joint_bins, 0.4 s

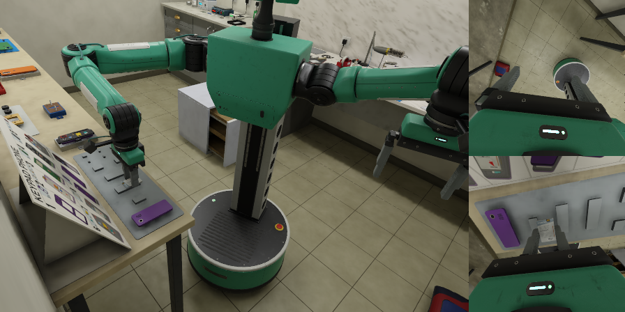R joints 89 42 -94 108 -93 85 -93, 556 -175 927, 1 0 -100, -36 -93 0, 33. L joints 148 68 -130 95 111 -103 22, 512 498 1190, 0 0 -100, 0 -100 0, 110. Torso joints 615. Base. Camera 1050 346 1521, -75 -30 -58, -43 90 9

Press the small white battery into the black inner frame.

125 177 128 151 126 124 103 53 127 129 127 130 127 130 128 255 133 128 128 128
